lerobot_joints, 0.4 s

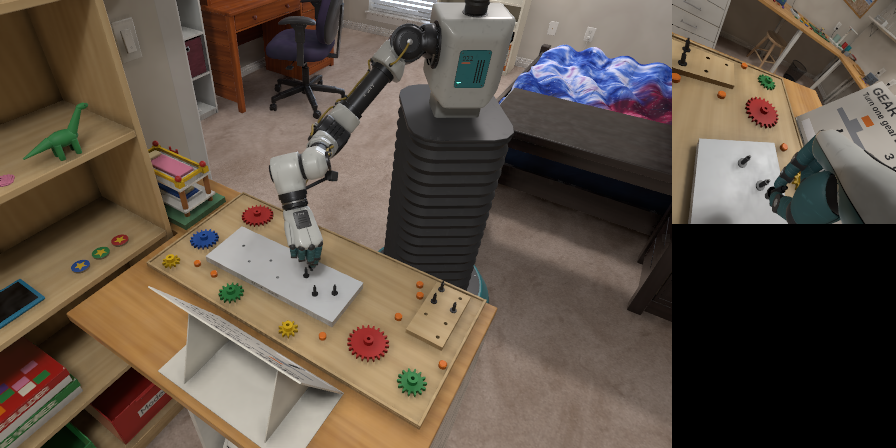R joints 29 41 85 54 -77 -23, 549 -447 115, 3 0 -100, 93 36 3, 0, tips 15 36 124, 17 54 125, 6 45 63, -10 42 56, -22 42 51. Torso joints 330. Base. Camera 1316 -411 886, -76 2 -65, 2 100 1
{"j1.pos": 29.2, "j2.pos": 41.0, "j3.pos": 84.9, "j4.pos": 54.4, "j5.pos": -76.8, "j6.pos": -23.3, "grip.pos": 0, "thumb_x.pos": 15.1, "thumb_y.pos": 36.1, "thumb_z.pos": 123.7, "index_x.pos": 16.5, "index_y.pos": 53.9, "index_z.pos": 125.4, "middle_x.pos": 6.3, "middle_y.pos": 44.5, "middle_z.pos": 63.3, "ring_x.pos": -10.2, "ring_y.pos": 41.6, "ring_z.pos": 56.1, "little_x.pos": -22.0, "little_y.pos": 41.9, "little_z.pos": 51.1, "t1.pos": 330.0, "forward.pos": 0.0, "left.pos": 0.0, "turn_left.pos": 0.0}

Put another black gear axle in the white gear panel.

{"j1.pos": 29.1, "j2.pos": 48.9, "j3.pos": 72.5, "j4.pos": 65.7, "j5.pos": -71.5, "j6.pos": -35.4, "grip.pos": 0, "thumb_x.pos": 16.9, "thumb_y.pos": 46.7, "thumb_z.pos": 120.0, "index_x.pos": 18.0, "index_y.pos": 42.7, "index_z.pos": 120.9, "middle_x.pos": 6.3, "middle_y.pos": 44.8, "middle_z.pos": 63.2, "ring_x.pos": -10.2, "ring_y.pos": 43.6, "ring_z.pos": 56.1, "little_x.pos": -21.5, "little_y.pos": 42.0, "little_z.pos": 51.3, "t1.pos": 330.0, "forward.pos": 0.0, "left.pos": 0.0, "turn_left.pos": 0.0}
